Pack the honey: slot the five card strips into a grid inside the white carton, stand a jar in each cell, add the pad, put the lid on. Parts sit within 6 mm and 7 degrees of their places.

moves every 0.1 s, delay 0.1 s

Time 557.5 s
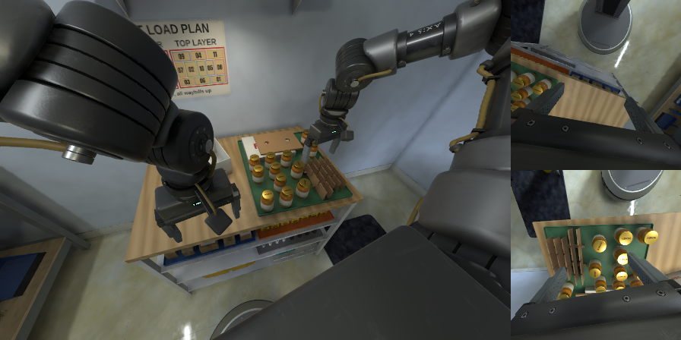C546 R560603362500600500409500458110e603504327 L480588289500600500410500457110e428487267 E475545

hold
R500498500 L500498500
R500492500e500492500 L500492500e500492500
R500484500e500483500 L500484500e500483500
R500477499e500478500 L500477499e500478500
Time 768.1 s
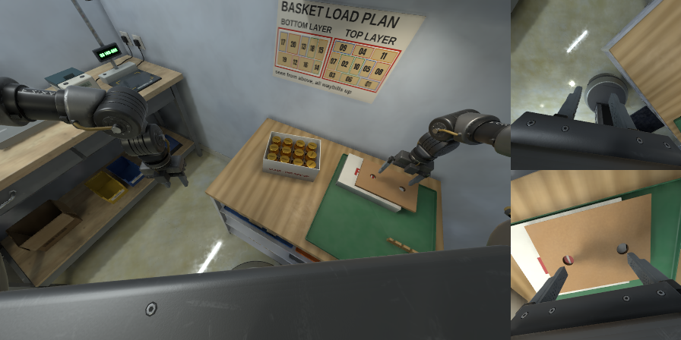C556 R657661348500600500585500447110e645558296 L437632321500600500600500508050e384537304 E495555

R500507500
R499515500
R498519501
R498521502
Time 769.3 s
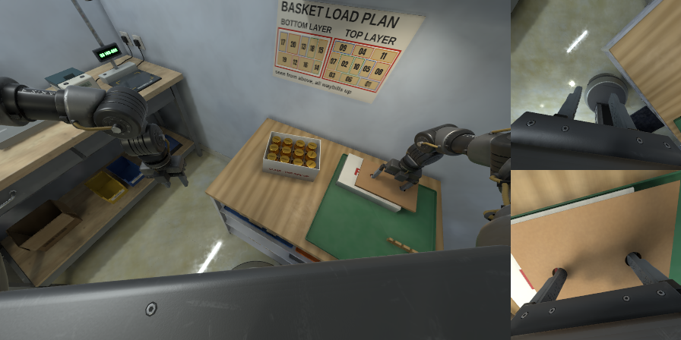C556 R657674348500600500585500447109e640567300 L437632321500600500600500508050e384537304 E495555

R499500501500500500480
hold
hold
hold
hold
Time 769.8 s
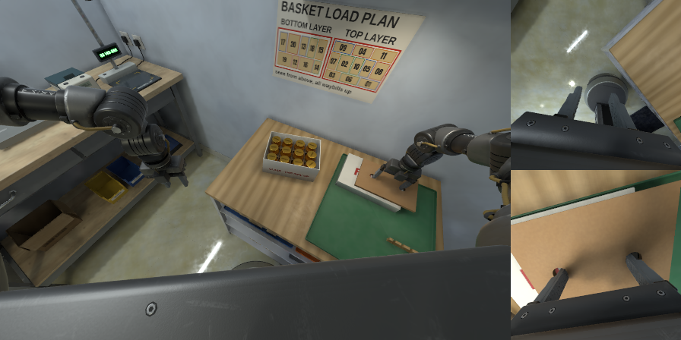C556 R656674348500600500585500447099e640567300 L437632321500600500600500508050e384537304 E495555

hold
R501501499
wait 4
R500493500
R500483500
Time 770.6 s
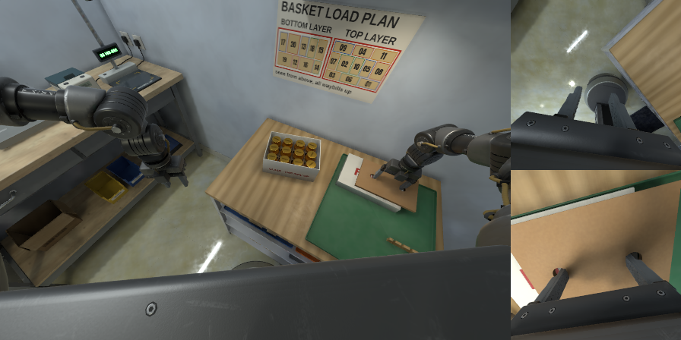C556 R657674348500600500585500447099e640567300 L437632321500600500600500508050e384537304 E495555

R500469500
R498459500
R489459503
R477468508500498500500 L499500499
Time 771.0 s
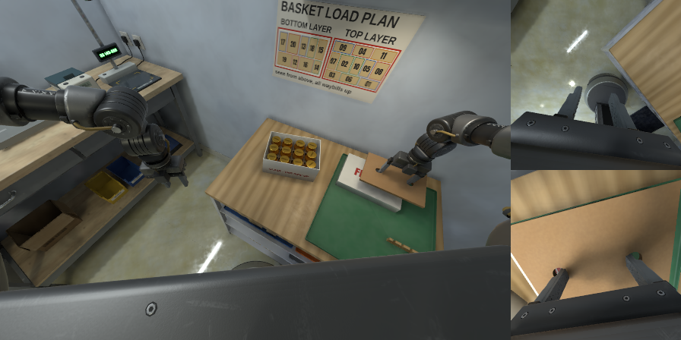C556 R655658349500600501585500447099e645557296 L437632321500600500600500508050e384537304 E495555

R464480514499497500500
R454490518499496500500
R450497519499496500500e482495522
R450499518500496501500
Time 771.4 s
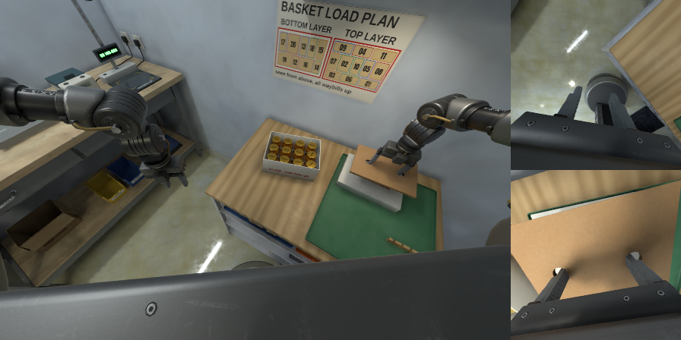C556 R639652354501600500587499451099e642554299 L436632321500600500600500508050e384537304 E495555

R450499518500495501500
R450500518500495500500 L501499500
R449501519500496500500
R449501519500496500500
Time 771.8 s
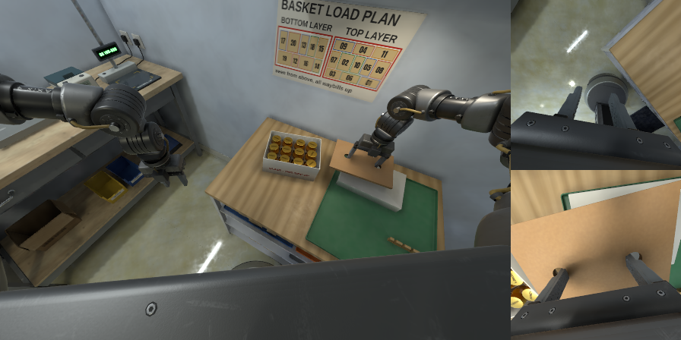C556 R615651363500600500590500457099e630553312 L437631321500600500600500508050e384536304 E495555

R448500519500495501500
R448500519500495500500 L499500500
R448500519501496500500
R448500519501496500500
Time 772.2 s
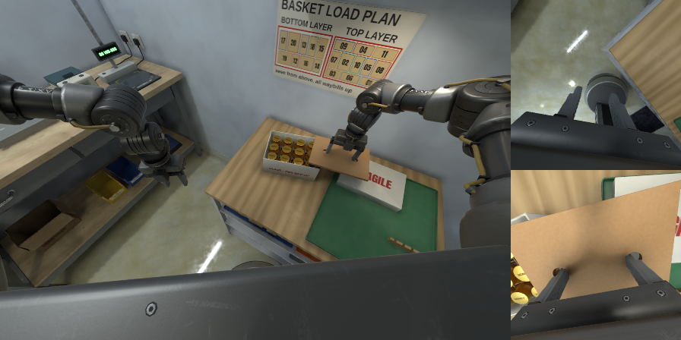C556 R593652372500600500593500464099e615554322 L436631321500600500600500508050e384536304 E495555

R449500518500495500500
R449500519500495500500e453501519
R449501519500496500500
R450501518501496500500
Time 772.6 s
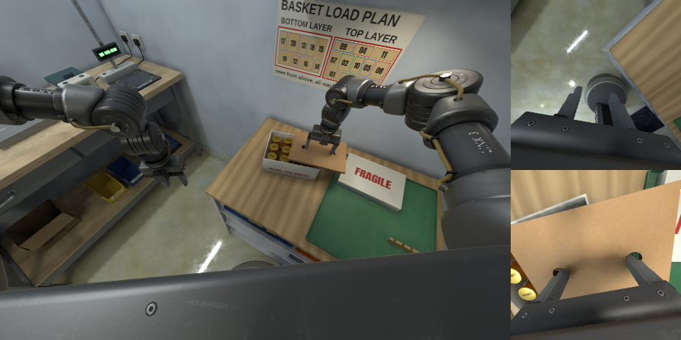C556 R571653380500600500595500470099e595557330 L437632321500600500600500508050e384537304 E495555

R453501517501496500500
R459499516500496500500
R468500511500497500500
R479500508
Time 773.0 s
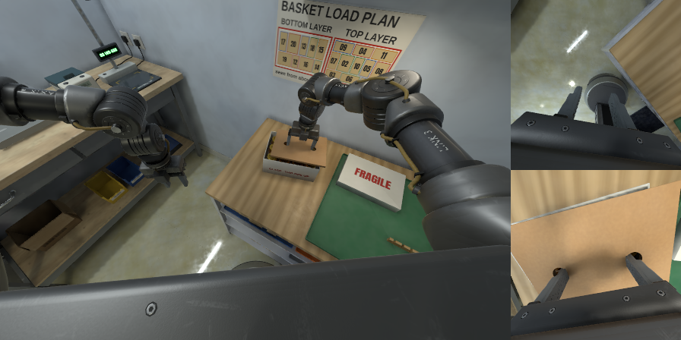C556 R555653386500600500597500475099e579559333 L437632321500600500600500508050e384537304 E495555

R490500504
hold
R500499500
R500499500
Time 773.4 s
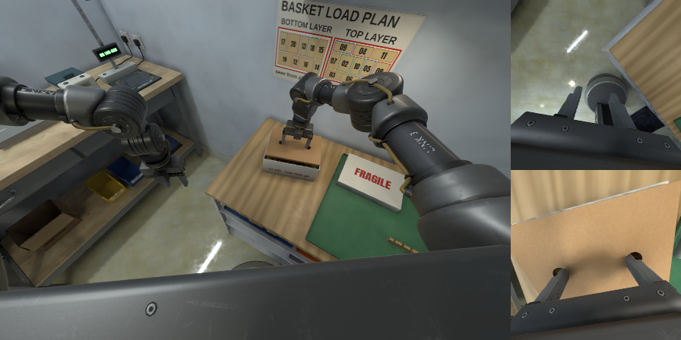C556 R551653387500600500597500475099e572560334 L437632321500600500600500508050e384537304 E495555

R499499500500499500500
hold
hold
hold
